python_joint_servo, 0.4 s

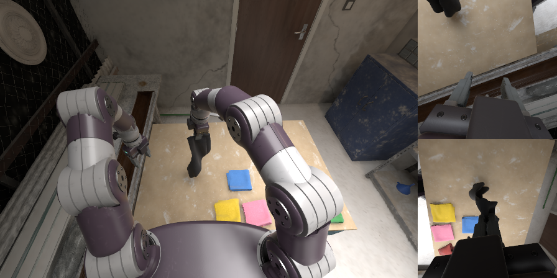R joints -27 27 35 63 5 47 -85, 509 50 1202, 11 12 -99, 94 31 14, 7. L joints 16 40 17 92 0 35 -135, 449 304 1100, -8 -2 -100, -87 49 6, 60. Torso joints 936. Base. Head 0 52. Camera 19 2 1805, 62 0 -79, 0 -100 0
right.servo_j([-0.463, 0.464, 0.611, 1.091, 0.083, 0.820, -1.484])
right.gripper.move(0.007)
left.servo_j([0.286, 0.697, 0.296, 1.613, -0.004, 0.618, -2.360])
left.gripper.move(0.060)
torso.move(0.936)
base.move(0.000, 0.000, 0.000)
head.move(-0.001, 0.906)

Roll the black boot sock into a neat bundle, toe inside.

right.servo_j([-0.415, 0.483, 0.597, 1.071, 0.094, 0.859, -1.773])
